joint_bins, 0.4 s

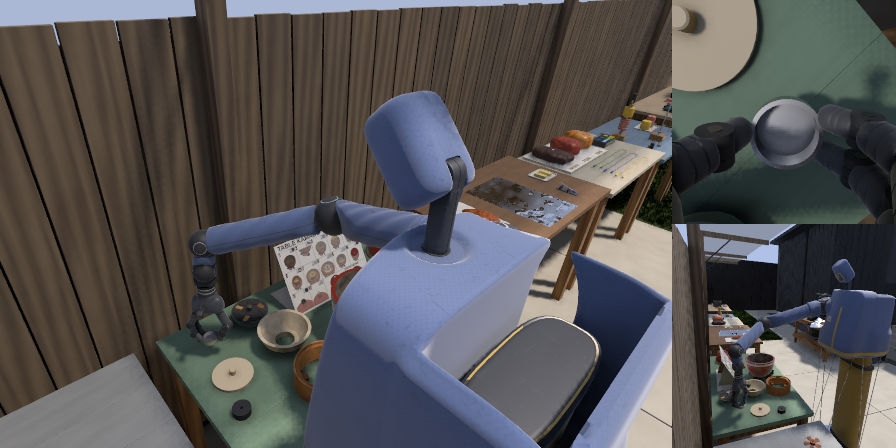R joints 74 11 -94 63 -75 -6 100, 855 37 91, -6 8 -100, 75 66 1, 47, tips 0 -35 176, 15 34 178, -15 35 178. Torso joints 855. Base. Camera -228 479 1211, 62 -59 -51, -67 -74 3

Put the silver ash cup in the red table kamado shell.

143 164 114 185 133 132 180 55 128 128 128 128 128 128 128 128 128 128 128 128 128
